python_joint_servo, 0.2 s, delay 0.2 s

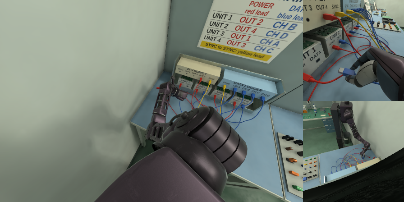R joints 22 -1 59 91 -63 -78 113, 277 -543 932, 19 -56 -81, -95 -32 0, 4, tips 13 27 104, 13 50 106, 6 37 53, -9 36 47, -18 36 43. Torso joints 815. Base. Head -45 55. Camera 101 -53 1525, 41 -40 -82, -71 -71 0
arm.servo_j([0.379, -0.019, 1.030, 1.597, -1.105, -1.354, 1.977])
arm.gripper.move(0.004)
arm.move_thumb(0.013, 0.027, 0.104)
arm.move_index(0.013, 0.050, 0.106)
arm.move_middle(0.006, 0.037, 0.053)
arm.move_ring(-0.009, 0.036, 0.047)
arm.move_little(-0.018, 0.036, 0.043)
torso.move(0.815)
base.move(0.000, 0.000, 0.000)
head.move(-0.784, 0.961)

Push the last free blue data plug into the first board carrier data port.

arm.servo_j([0.506, 0.146, 1.152, 1.295, -1.169, -1.203, 2.020])
arm.gripper.move(0.000)
arm.move_thumb(0.015, 0.042, 0.099)
arm.move_index(0.016, 0.035, 0.100)
arm.move_ring(-0.009, 0.037, 0.047)
head.move(-0.782, 0.961)
